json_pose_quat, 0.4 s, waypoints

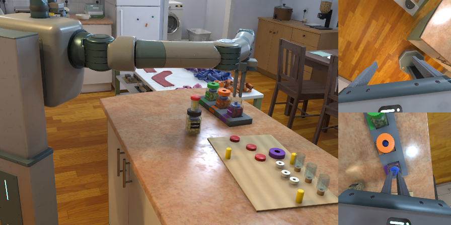R 611 -609 133, 0 0 -100, 38 -92 0, 15. L 458 311 306, 0 0 -100, 0 -100 0, 128. Base. Camera -928 -935 668, 85 36 -39, 41 -91 5
{"right": {"position": [0.611, -0.609, 0.133], "rotation": [0.001, -0.981, -0.196, 0.000], "gripper": 0.015}, "left": {"position": [0.458, 0.311, 0.306], "rotation": [0.000, -1.000, 0.000, 0.001], "gripper": 0.128}, "base": [0.000, 0.000, 0.000]}

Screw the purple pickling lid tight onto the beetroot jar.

{"right": {"position": [0.555, -0.660, 0.173], "rotation": [0.000, -0.941, -0.339, 0.000], "gripper": 0.049}, "left": {"position": [0.458, 0.312, 0.306], "rotation": [0.000, -1.000, 0.000, 0.000]}}
